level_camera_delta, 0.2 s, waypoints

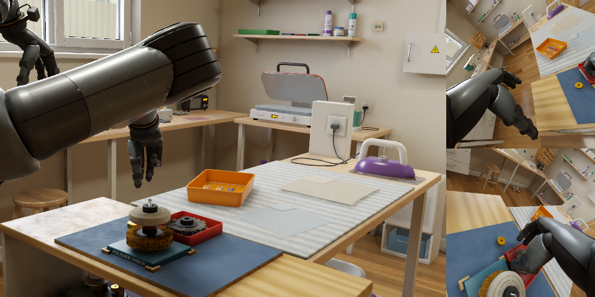R -173 291 1095, 0 100 -2, 7 2 100, 44, tips 17 17 123, 26 77 124, 6 77 124, -13 40 66. L -419 98 1145, 0 100 0, -30 0 -95, 96, tips 17 13 122, 29 -106 123, 6 -107 125, -18 -107 121. Camera 1291, 1 19 98, 100 -4 0

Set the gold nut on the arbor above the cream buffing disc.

R485509535501483500501t500500500i500500500m500501500r500500500 L500500500
